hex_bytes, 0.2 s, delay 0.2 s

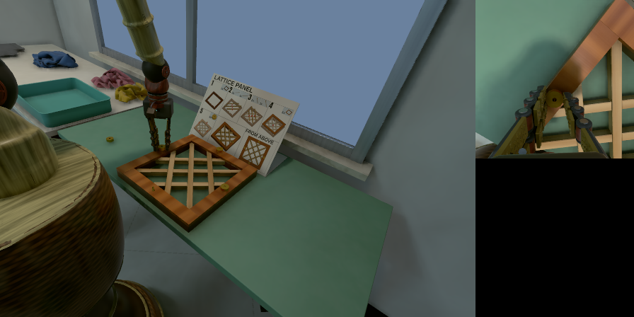R -230 501 762, 0 100 0, 100 0 4, 26. Base. Camera 567, 7 57 82, 99 -12 0

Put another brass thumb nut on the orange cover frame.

7FA7FA8028057FDDB9E0D800800800
